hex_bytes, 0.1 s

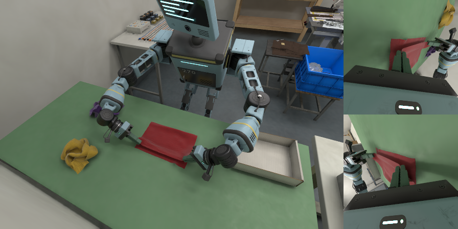R -213 716 474, 72 62 -30, -61 78 16, 2. L 32 717 369, -72 63 28, -56 -77 31, 2. Base. Camera 751, -4 73 68, 100 5 0

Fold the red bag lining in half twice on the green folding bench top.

81882B80F7C582B86FFFF81E7F783583881C79BFFF800800800
